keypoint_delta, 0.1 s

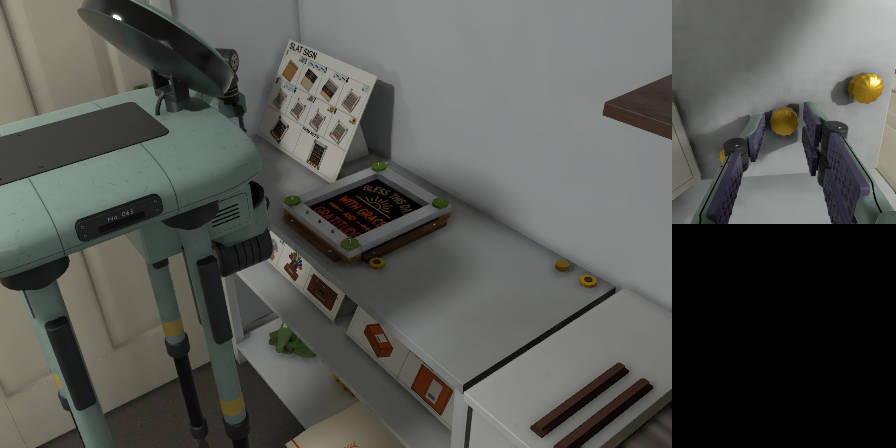R -335 817 1692, -1 100 0, -86 -1 -51, 37. Base. Camera 848, -3 55 84, 100 5 0

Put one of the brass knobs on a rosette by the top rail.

R500507500500500500500500500
